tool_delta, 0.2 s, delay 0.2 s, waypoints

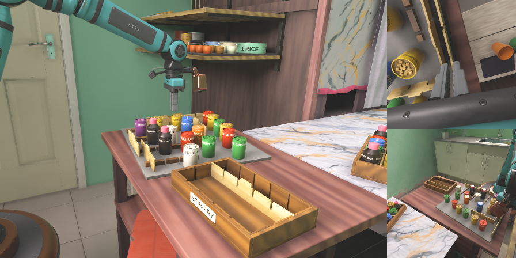R -74 266 1112, 0 100 0, -38 0 93, 8. Camera 347, 1 31 95, 100 -2 0

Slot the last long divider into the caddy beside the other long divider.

R499500541500500502501
